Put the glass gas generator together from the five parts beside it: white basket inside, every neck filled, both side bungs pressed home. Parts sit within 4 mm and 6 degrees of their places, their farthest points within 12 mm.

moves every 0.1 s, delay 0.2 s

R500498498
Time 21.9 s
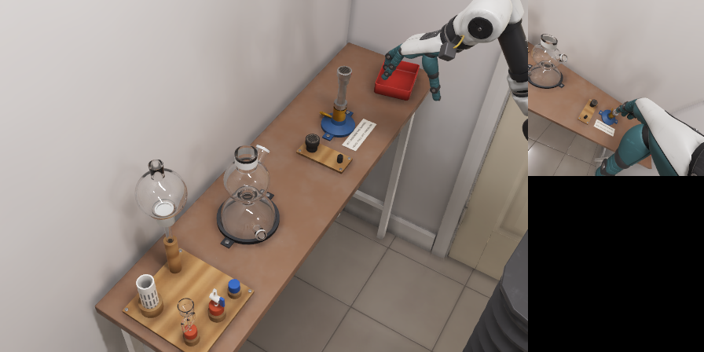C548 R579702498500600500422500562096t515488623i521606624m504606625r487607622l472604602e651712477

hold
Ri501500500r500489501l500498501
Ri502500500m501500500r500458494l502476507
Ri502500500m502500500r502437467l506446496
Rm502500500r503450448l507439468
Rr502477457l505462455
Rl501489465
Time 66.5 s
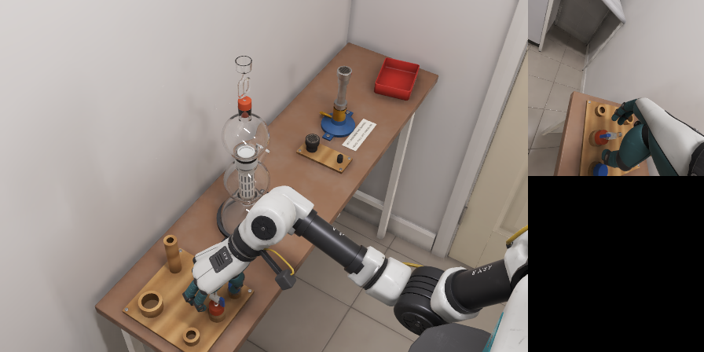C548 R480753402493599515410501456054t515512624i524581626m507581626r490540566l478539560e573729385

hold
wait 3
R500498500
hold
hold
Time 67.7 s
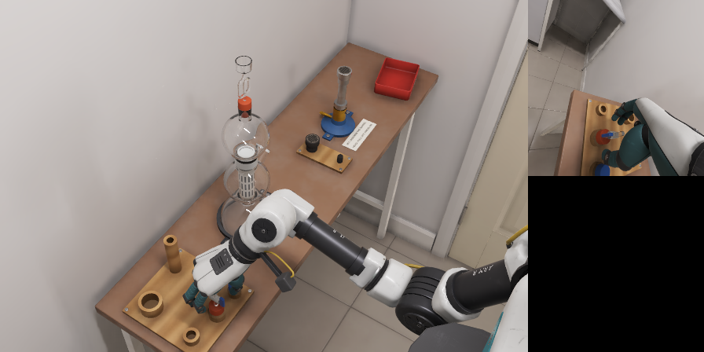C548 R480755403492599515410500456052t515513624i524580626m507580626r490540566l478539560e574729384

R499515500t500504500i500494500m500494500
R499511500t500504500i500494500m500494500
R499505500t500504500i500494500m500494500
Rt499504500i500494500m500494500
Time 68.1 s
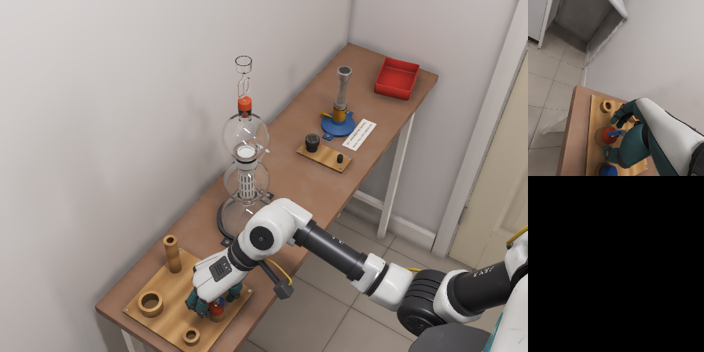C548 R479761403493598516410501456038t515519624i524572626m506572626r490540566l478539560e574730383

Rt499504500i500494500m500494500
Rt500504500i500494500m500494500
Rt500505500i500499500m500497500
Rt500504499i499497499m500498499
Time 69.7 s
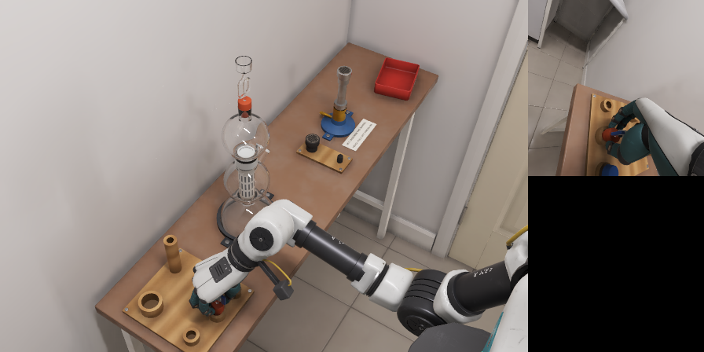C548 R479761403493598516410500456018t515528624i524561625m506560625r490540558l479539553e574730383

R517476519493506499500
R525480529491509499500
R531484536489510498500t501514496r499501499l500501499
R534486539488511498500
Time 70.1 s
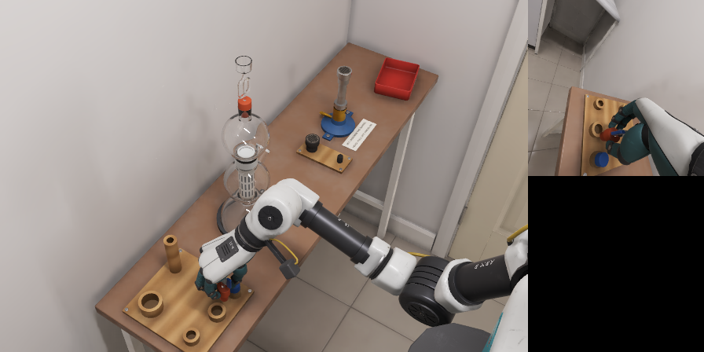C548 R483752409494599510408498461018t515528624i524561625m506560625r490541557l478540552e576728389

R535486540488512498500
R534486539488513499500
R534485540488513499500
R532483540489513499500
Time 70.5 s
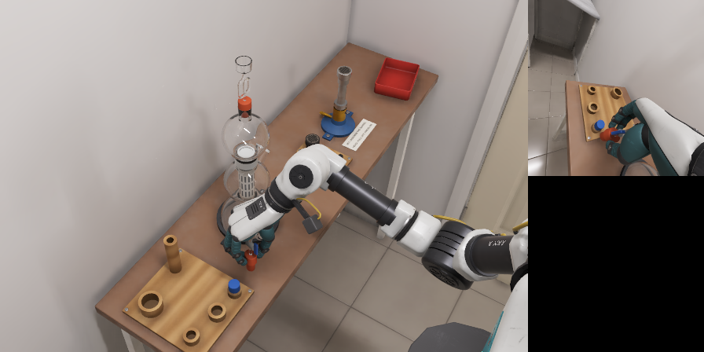C548 R497747424496600494403495476018t515528624i524561625m506560625r490542556l478541551e588723405

R531481540490513499500
R529479541490513500500
R527477542489514500500
R523474543489515500500
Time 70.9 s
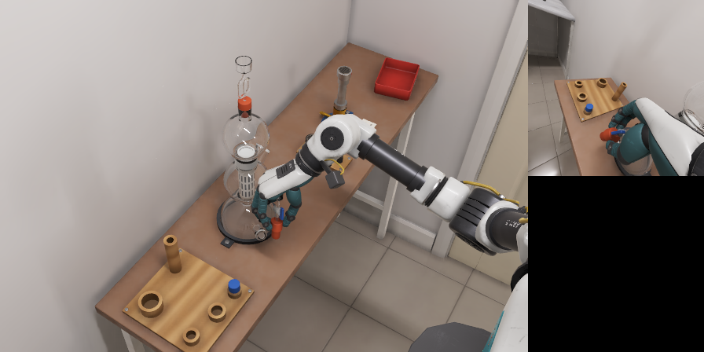C548 R510740440495598479400494495018t515528624i524561625m506560625r490542556l478541551e601715417

R519473543489515500500
R514472544488516500500
R509473544487518500500
R501475546486519500500
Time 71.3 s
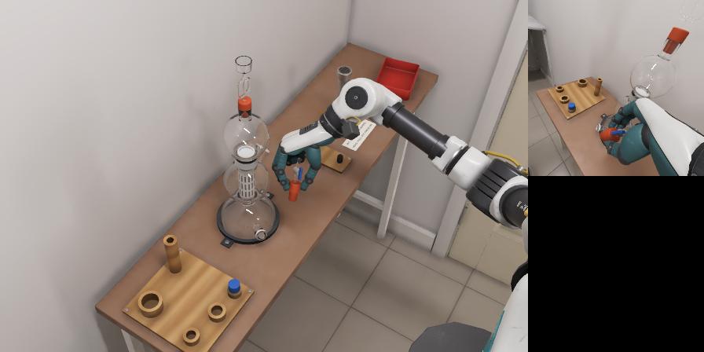C548 R518730457489593466402494517018t515528624i524561625m506560625r490542556l478541551e608705425

R493479548485520499500
R485486543484520499500
R480493537484518499500
R479500528486516500500
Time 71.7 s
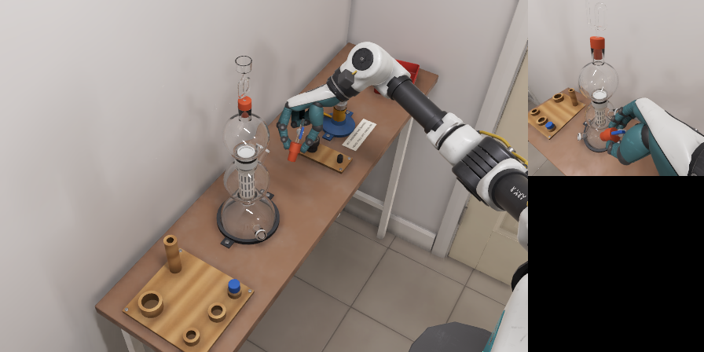C548 R518721476478584451410501543018t515528624i524561625m506560625r490542556l478541551e601697431

R481504520488513500500
R485506511490510499500
R489505503493506499500
R494503499497504499500
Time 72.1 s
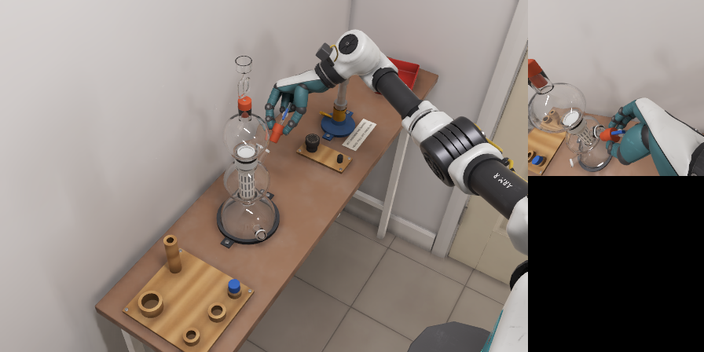C548 R510721488467573441420511559018t514528624i524561625m506560625r490542556l478541551e586688434

hold
R500498497
hold
hold
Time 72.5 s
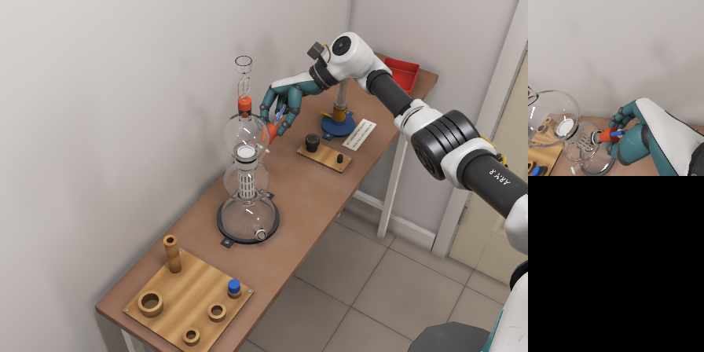C548 R507723488464571439423515562020t514527624i524562626m506561625r490542556l478541551e581684434

Ri498491497m500494498r500501500l500501500
hold
hold
R501498497
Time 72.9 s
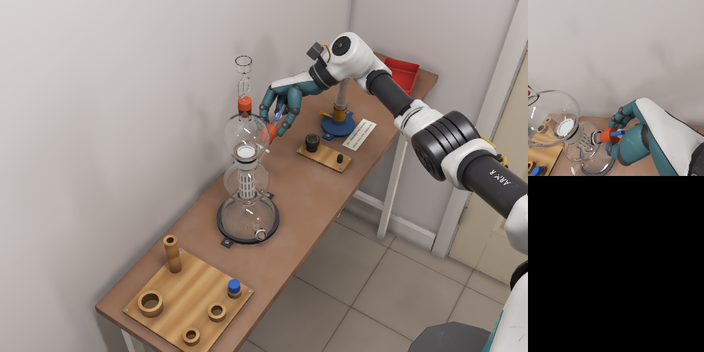C548 R507723488464571439423515562022t514526624i524563626m506562626r490543556l478542551e581685434

hold
hold
R501497497
hold
Rt502520494i498488496m500491496
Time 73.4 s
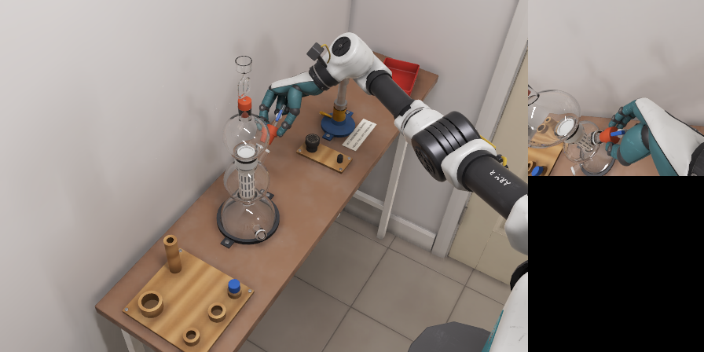C548 R507723488464571439423515562022t514526624i524563626m506562626r490543556l478542551e581685434

R501498496500500501500t504530490i497483494m500486494
R500500494501501501500t504531488i497482493
R499501493501501501500m499486493
R499501493t504531488
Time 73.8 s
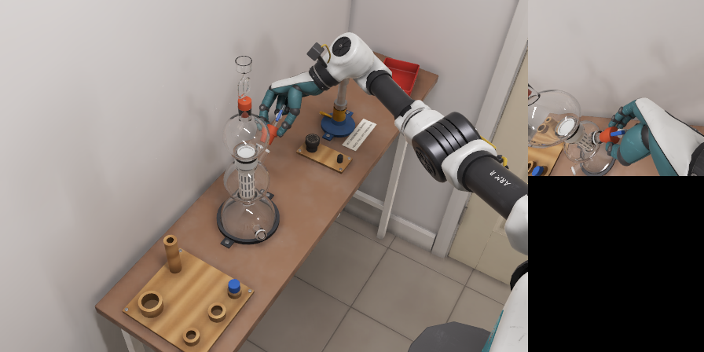C548 R507723488464571439423515562021t514526624i524563626m506562626r490543556l478542551e582685434

R498500494
R498501494
R497501494
R498501493
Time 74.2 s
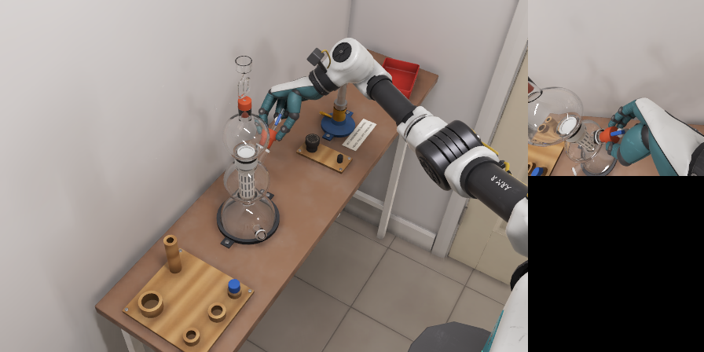C548 R506724486463571440424514563021t514527624i525562626m506562625r490543556l478542551e584689433

R498501493
R498501494
R497503493
R497503492t506531489
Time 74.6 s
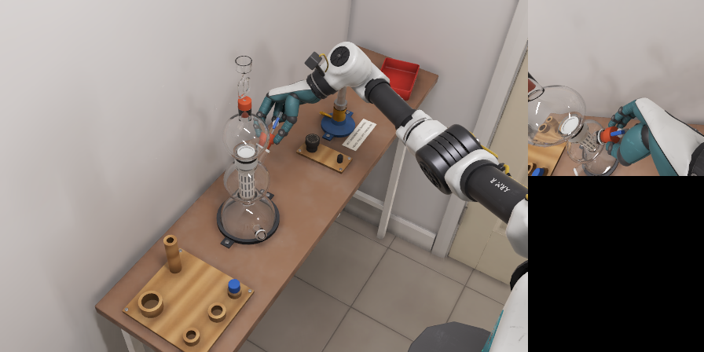C548 R505725484463571440424514563021t514527624i525562626m506562625r490543556l478542551e584691432

R496504491500500500500
R497503492
R497504491
R496505490
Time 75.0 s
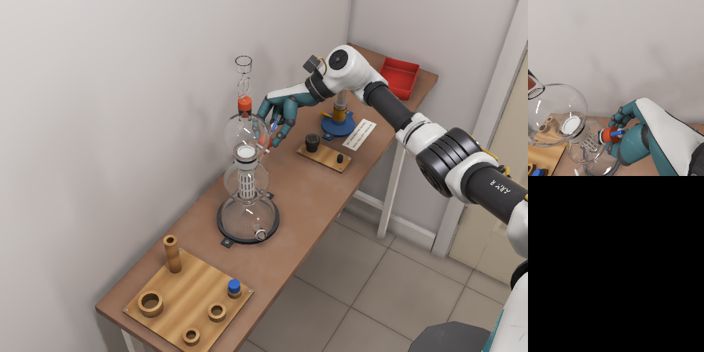C548 R504726483463571440424513564021t514527624i525562626m506562625r490543556l478542551e584692432

R495506489
R495507488
R494508487t504531489i496483494m499485494
R494509487
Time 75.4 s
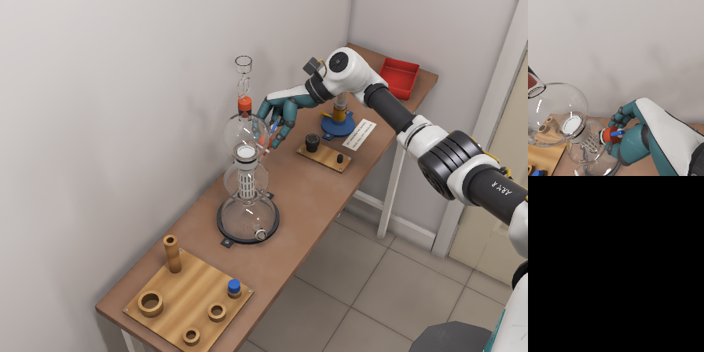C548 R504727483462571441424512564021t514526624i525562626m506562625r490543556l478542551e585694431

hold
R496506490
hold
hold
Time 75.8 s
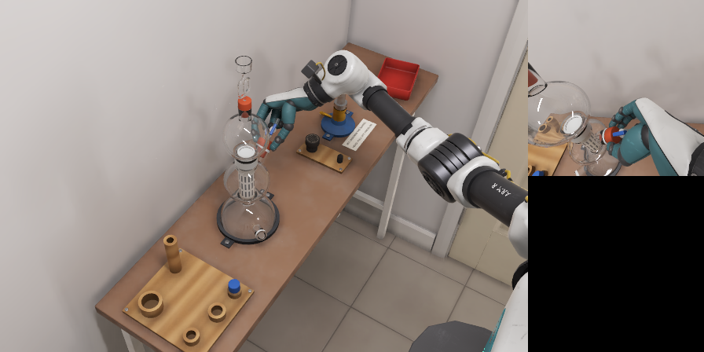C548 R503727482462571441424513564021t512527624i524563626m505562625r490543556l478542551e585695431

R497504493
R499501495
R501499498
R502497500
R502497500
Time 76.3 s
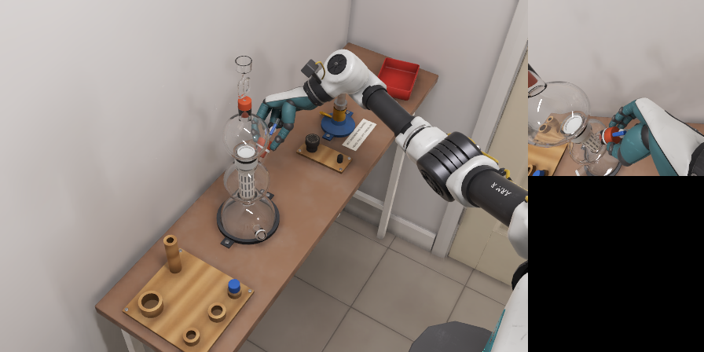C548 R503727482462571441424513564021t512527624i524563626m505562625r490543556l478542551e584694431

hold
hold
hold
hold
Rt502516496i499491498m501492497
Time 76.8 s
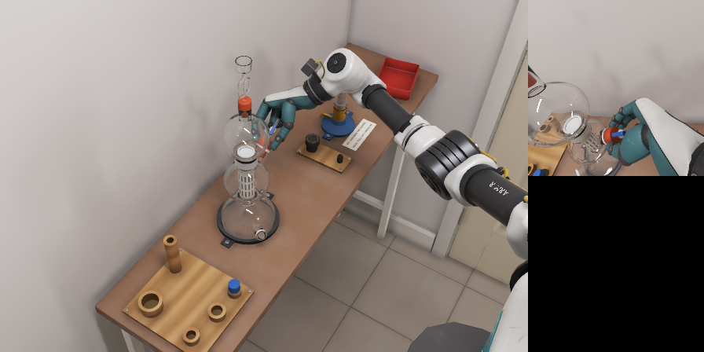C548 R503727482463571440424513563021t512527624i524562626m505562626r490543556l478542551e584693431

R502496500t499500500i500499500m500499500
Rt500498500i500502500m500502500
R503495501t500496499i499504499m499504499
R504494502t501491499i500512499m500511499r500499502l500499501
R504493504t502488500i500515499m500515499r500500504l501498505
R505495506501500500500t502494501i500511500m501511500r500499503l501499503
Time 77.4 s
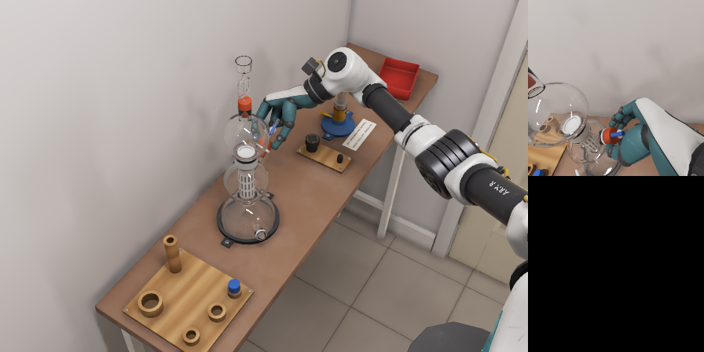C548 R504727483463571440424513563026t512524624i524565626m505565626r490543556l478542551e584693431

R506498507502500499500i500504500m501505500r500498506l501499505
R508510506504499499500l501499504
R511523504505497499500i500499500m501500500r500500503
R516536497507495499500r500500502l500500502
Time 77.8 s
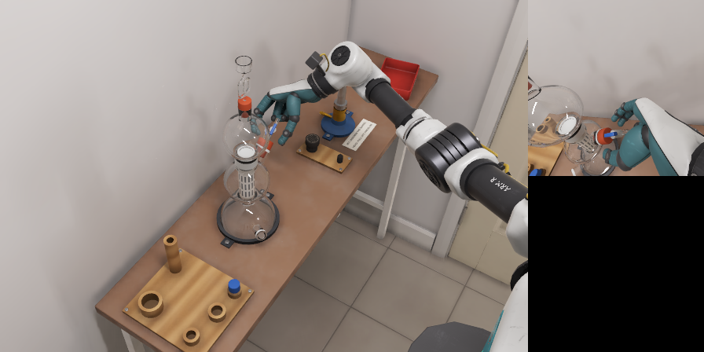C548 R506726486463572441424513564049t514514624i524579625m505578625r490541560l478540555e584690433

R520542488509494499500r500500502l500500501
R522543476510492499500
R522537465509490499500
R519530454508488500500r500500501
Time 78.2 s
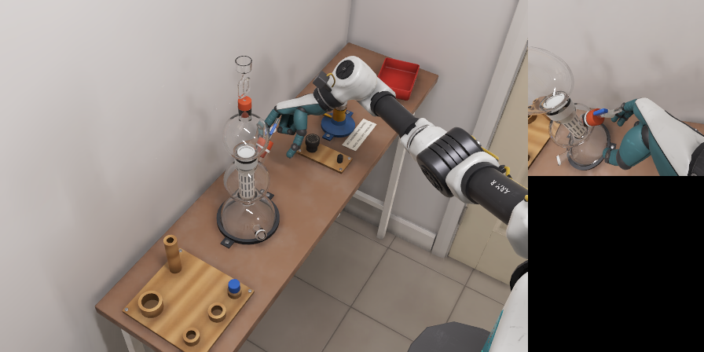C548 R512739486467577446420509560048t515515625i524578625m506578625r490541565l478539559e586694431

R516523448507487500500
R510516445506486500500
R504511442506485500500
R496506441507485500500
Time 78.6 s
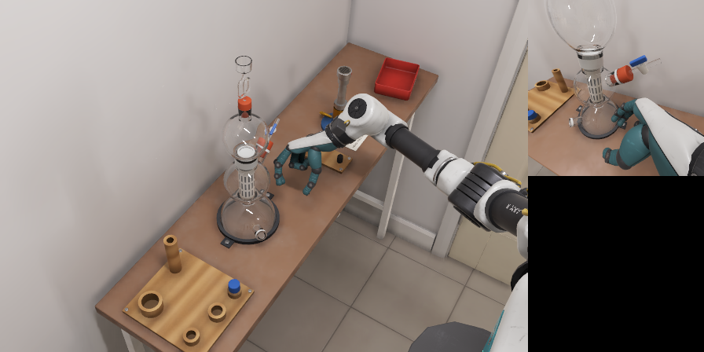C548 R520753470476584451412503548048t515515625i524578625m506578625r490540566l478539559e602708423

R490502440507484499500
R482498443508484499500
R475495446508484499500
R467493449509485499500
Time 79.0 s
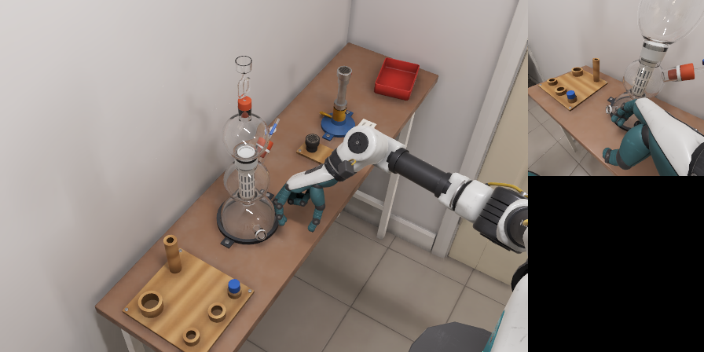C548 R519757447486589456404499528048t515515625i524578625m506578625r490540566l478539559e611714416

R461492455510485499500
R455492461510486500500
R454493468510487500500
R458495477510489500500
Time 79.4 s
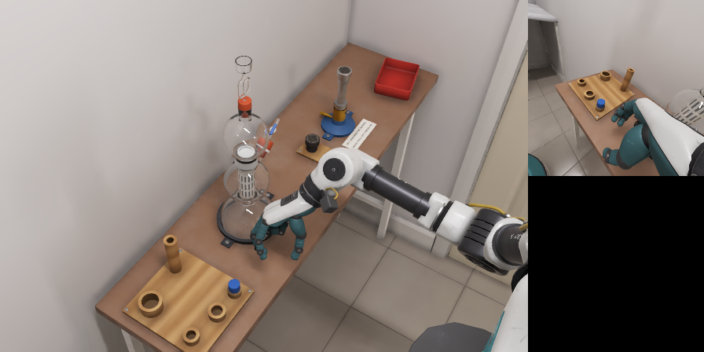C548 R508755427496594466400499507048t515515625i524578625m506578625r490540566l478539559e602722409

R465497484509492500500
R476500491507495500500
R487501495505496500500
R495501498
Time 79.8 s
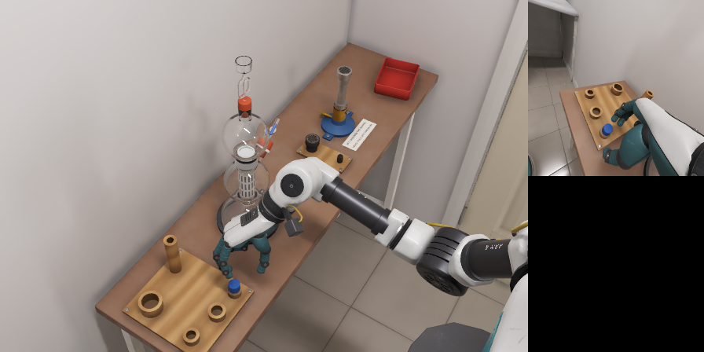C548 R491754418501598478400499492048t515515625i524578625m506578625r490540566l478539559e584724402

hold
hold
hold
hold
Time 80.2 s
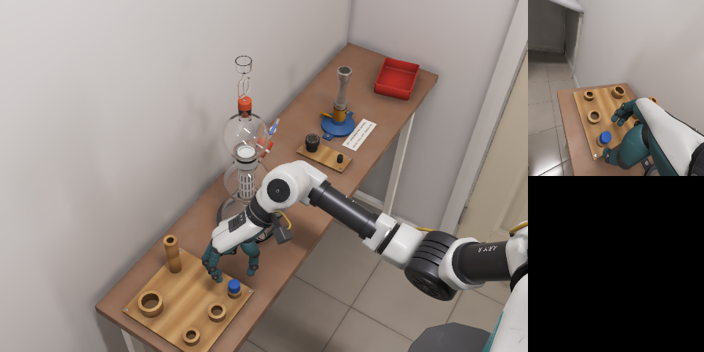C548 R487755417502598482401500488048t515515625i524578625m506578625r490540566l478539559e580724400

hold
R500498500
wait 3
R501503498t500505500i500495500m500495500
R501508497
R500514496t500505500i500495500m500495500
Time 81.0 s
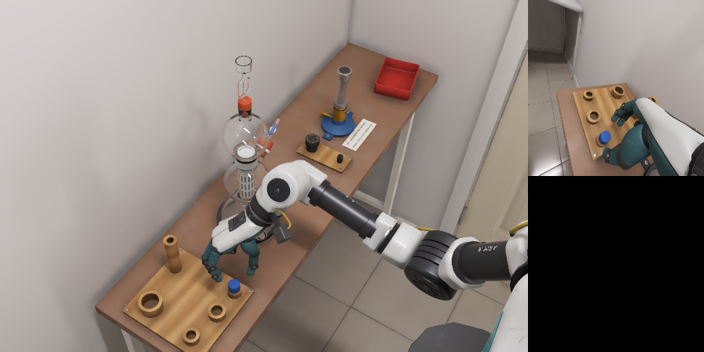C548 R487755418502598482401500488048t515515625i524578625m506578625r490540566l478539559e579724400

R499516497500501500500t500505500i500495500m500495500
R500516497t500504500i500495500m500495500
R500511497t500505500i500495500m500495500
R500506497501500500500t500505500i500495500m500495500
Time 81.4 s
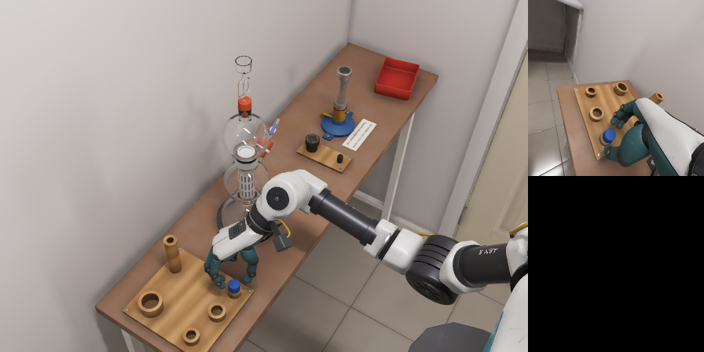C548 R487761417502598482401500489034t515522625i524571625m506571625r490540566l478539559e580725399

Rt500505500i500495500m500495500
Rt500505500i500495500m500495500
Rt500505500i500495500m500495500
Rt500505500i500495500m500495500
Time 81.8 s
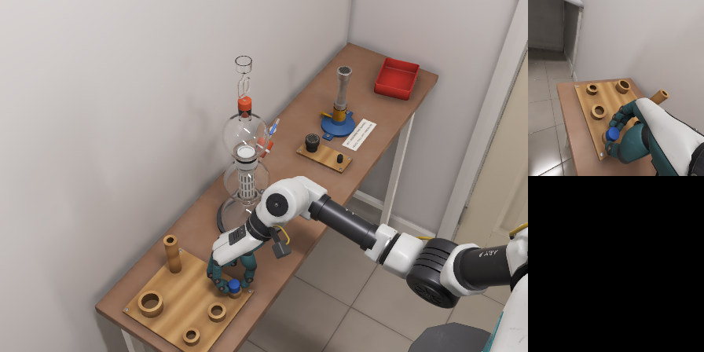C548 R487764416502598483401500489022t515527625i524564625m506565625r490540566l478539559e580726397

Rt500502500i500499500m500499500
Rt501508497i499497498m500497498r500500499
Rt501514495i499494497m500495497r500500497l501500497
Rt502517494i498492497m499493496
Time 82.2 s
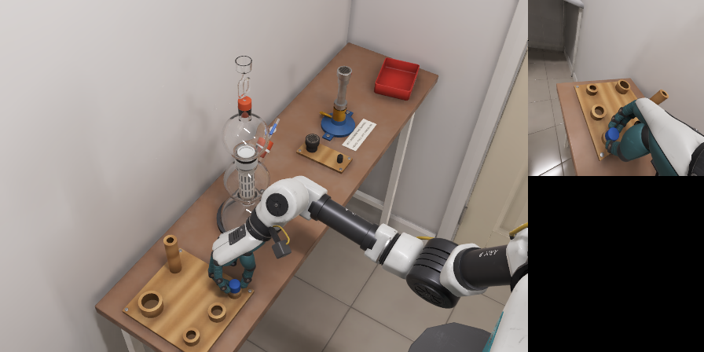C548 R487764416502598483401500489019t515529625i524562626m506562626r490540566l478539559e580726397

Rr500500497
Rt501515496r500500497l501500498
Rm500493498l501500498
Ri499491498r500500497l500500498
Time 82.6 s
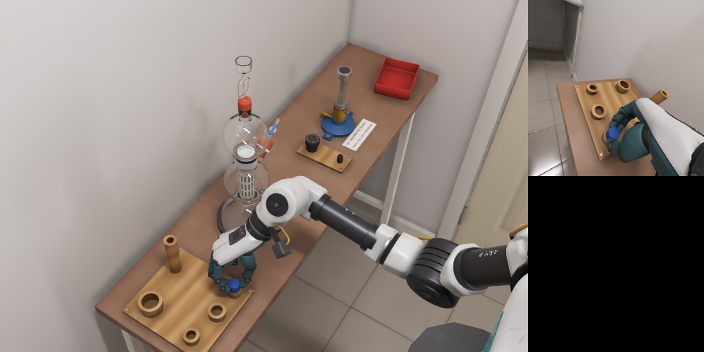C548 R487764416502598483401500489016t515531624i523562625m506561625r490540563l479539556e580726397

R500495499
R500491499m500493497r500501497l500500498
R501487499501500500500
R502485500502499500500
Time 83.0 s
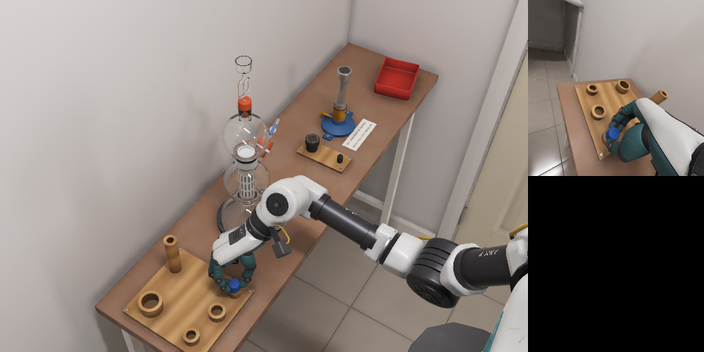C548 R487763416502598483401500489016t515531624i524562626m506561625r490540560l479539554e580726397

R504487501506498501500i499492497r500501498l500501499
R506490504511497503500
R510495506516496504500
R512497509521495506500r499501499l500501499
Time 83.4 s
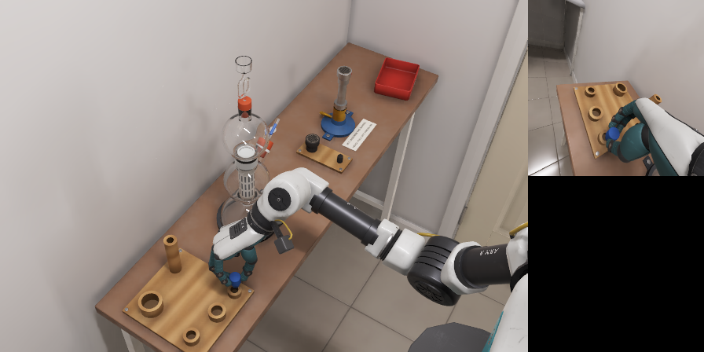C548 R488759417501599488401499487016t515531624i524561625m506561625r490541557l479540552e581726398

R514500511524494506500
R515501512526493506500
R515502512528493506500
R516502512528493506500
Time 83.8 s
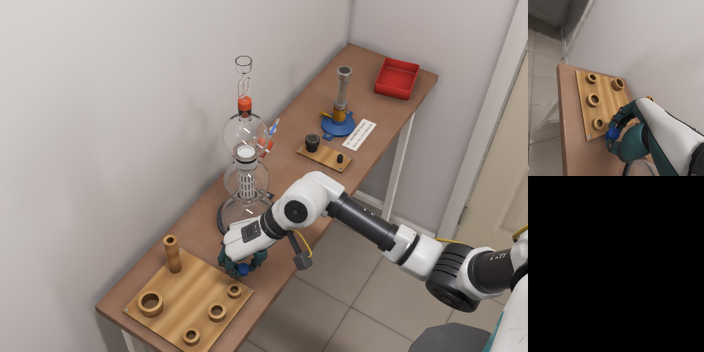C548 R493758423493598517402497480016t515531624i524561625m506561625r490542556l478541551e589728397

R516501511528493506500
R516500511527493505500
R517500510527494505500
R516500509526494505500
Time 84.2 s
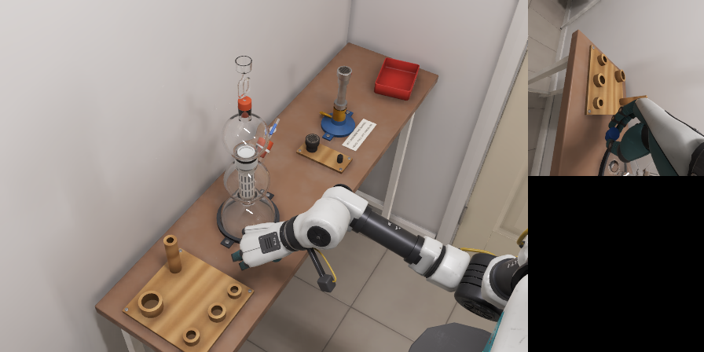C548 R498759429482584552405499469016t515531624i524561625m506561625r490542556l478541551e601731393

R514501508524495504500
R510501507520496503500
R506502506515497502500
R502502505510498502500
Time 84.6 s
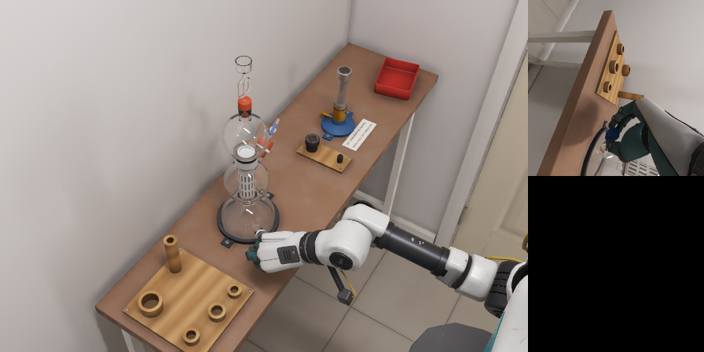C548 R504759434473560575407505463016t515531624i524561625m506561625r490542556l478541551e613731390

R500501504505499501500
hold
hold
hold
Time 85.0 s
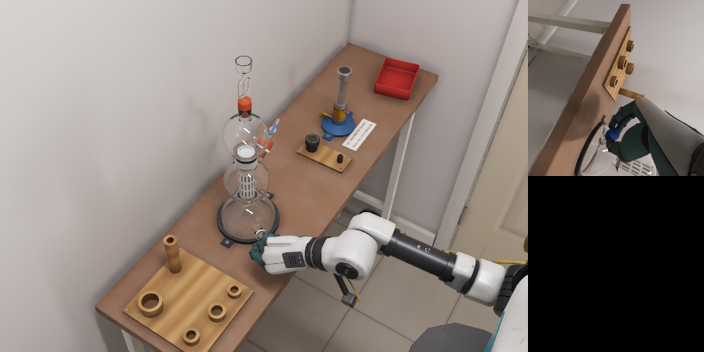C548 R505759437470550581408508461016t515531624i524561625m506561625r490542556l478541551e617731388

hold
hold
R499499499
hold
R499499499
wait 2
R499499500501499500500t503523492i497488496m500490496
R499500502t503529488i497485495m500487494r500501500
R498501503t503530487i497485494
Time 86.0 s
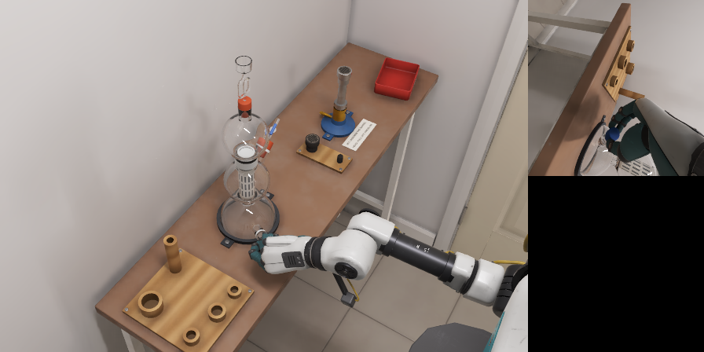C548 R505759437470550581408508461016t515531624i524561625m506561625r490542556l478541551e617731388

R498501503i497483494m499485493
R497500503
R498500504
R498500504
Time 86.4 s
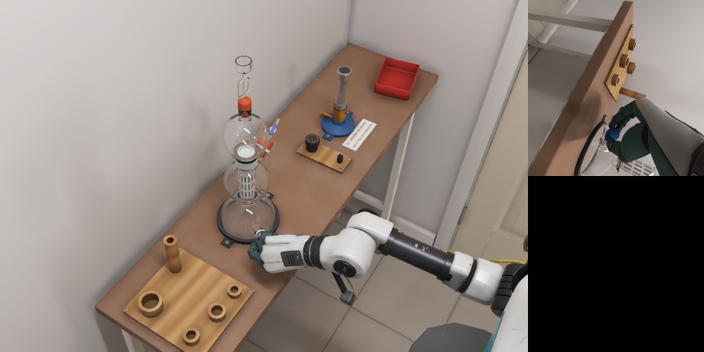C548 R504760438469550581409508460015t514532624i523562625m507562625r490543556l478541551e616731388

R498500504
R497500504
R498501504
R498501505
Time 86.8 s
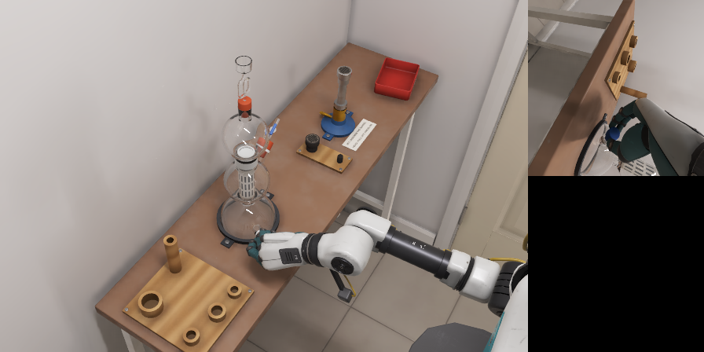C548 R503761440469550581409508460015t514532624i523562626m506561625r490543556l478541551e615731389

R497502506
R497502508
R496502508
R497501507
